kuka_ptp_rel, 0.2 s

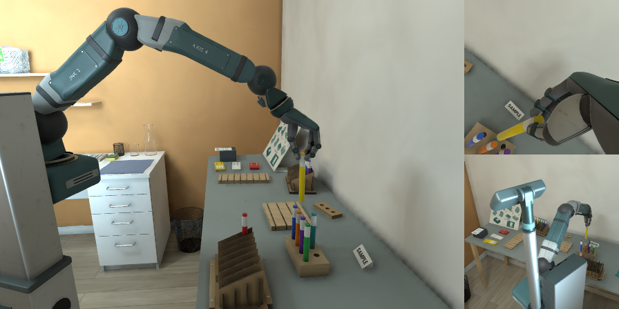R joints 74 42 75 25 0, 272 -670 323, 0 -1 -100, 28 -96 1, 7, tips 15 35 124, 24 57 125, 6 57 125. Torso joints 748. Base. Camera -522 -709 534, 92 28 -26, 29 -96 -2

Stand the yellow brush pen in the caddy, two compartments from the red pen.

PTP_REL {A1 2.45, A2 -7.80, A3 13.05, A4 -5.49, A5 0.03}
GRIP(0.0)
SET_thumb({thumb_x -0.8, thumb_y 1.5, thumb_z -0.8})
SET_index({index_x -0.1, index_y -1.6, index_z -0.6})
SET_middle({middle_x 0.1, middle_y -1.2, middle_z -0.6})
